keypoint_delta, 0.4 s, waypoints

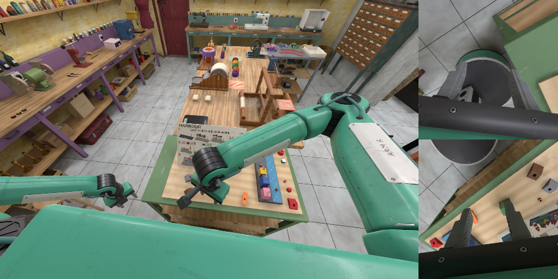R 3 503 166, 1 100 -1, -82 1 57, 46. L -414 753 225, 0 100 1, 73 -1 68, 59. Base. Camera 856, 0 76 65, 100 0 0

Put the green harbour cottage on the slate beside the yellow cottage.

R531506587486500480514500520 L501500500
